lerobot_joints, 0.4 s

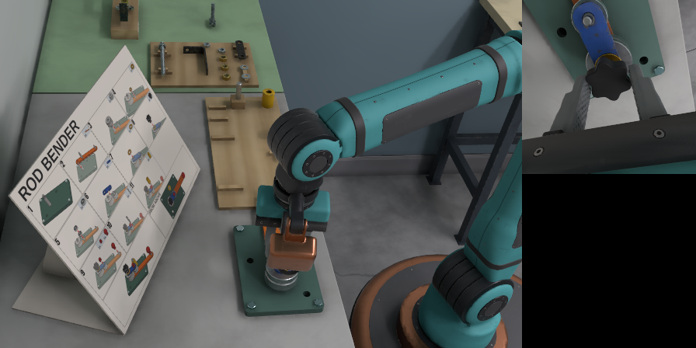R joints -32 -8 108 0 79 -63, 498 273 94, 0 0 -100, -100 -8 0, 41. Camera 517 1015 899, 4 -75 -66, -99 -12 9
{"j1.pos": -32.1, "j2.pos": -7.8, "j3.pos": 108.3, "j4.pos": -0.1, "j5.pos": 79.2, "j6.pos": -62.7, "grip.pos": 38}

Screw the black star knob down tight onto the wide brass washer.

{"j1.pos": -31.9, "j2.pos": -7.9, "j3.pos": 108.3, "j4.pos": 0.2, "j5.pos": 79.4, "j6.pos": -7.9, "grip.pos": 24}
